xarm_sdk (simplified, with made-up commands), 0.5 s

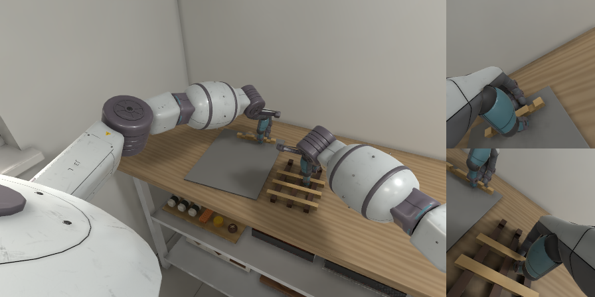R 897 -105 21, -2 2 -100, 100 -3 -2, 2, tips 22 43 153, 24 74 154, 9 56 79. L 1070 120 31, 1 2 -100, -100 -6 -1, 28, tips 21 -34 153, 34 -82 155, 9 -82 155. Base. Camera 129 -189 710, 71 37 -60, 43 -90 -6
right.set_servo_cartesian([897.4, -104.7, 20.7, -178.9, -1.0, 88.1])
right.set_gripper_position(12)
right.move_thumb(22.1, 43.1, 153.0)
right.move_index(24.2, 74.4, 154.1)
right.move_middle(8.6, 56.0, 78.5)
left.set_servo_cartesian([1070.1, 120.4, 31.2, -179.5, 1.1, -86.3])
left.set_gripper_position(199)
left.move_thumb(20.8, -34.1, 152.8)
left.move_index(33.7, -82.3, 154.7)
left.move_middle(8.7, -82.2, 154.5)
base.move(0.0, 0.0, 0.0)

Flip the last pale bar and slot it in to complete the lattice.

right.set_servo_cartesian([897.4, -104.8, 20.8, -179.1, -0.9, 88.1])
right.set_gripper_position(5)
right.move_thumb(22.1, 42.0, 153.0)
right.move_index(24.2, 75.5, 154.2)
right.move_middle(8.6, 56.1, 78.4)
left.set_servo_cartesian([1070.1, 120.5, 29.3, -179.5, 1.1, -86.3])
left.set_gripper_position(102)
left.move_thumb(21.8, -42.0, 153.0)
left.move_index(33.7, -73.0, 154.7)
left.move_middle(8.7, -73.9, 154.5)
